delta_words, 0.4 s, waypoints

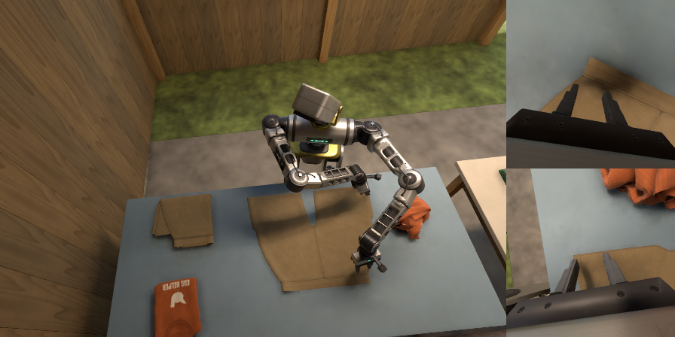R 486 1383 694, 47 88 4, 8 0 -100, 45. L 399 1385 305, 7 97 -25, -96 0 -28, 45. Base. Camera 1426, -6 85 52, 100 6 0

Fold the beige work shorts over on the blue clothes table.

R right 0 L down 24 B500500500
